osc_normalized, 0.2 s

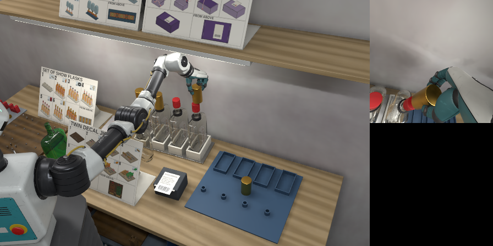R 634 -572 387, 0 0 -100, 66 -76 0, 37, tips 14 20 124, 24 72 125, 5 73 125, -10 43 56, -22 42 51. Base. Camera -698 -555 1328, 76 3 -65, -3 -100 -8

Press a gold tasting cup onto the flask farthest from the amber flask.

[0.003, 0.014, -0.011, 0.000, 0.000, 0.000, 0.54, 0.000, 0.000, 0.000, 0.000, 0.000, 0.000, 0.000, 0.000, 0.000, 0.000, 0.000, 0.000, 0.000, 0.000, 0.000, 0.000, 0.000, 0.000]
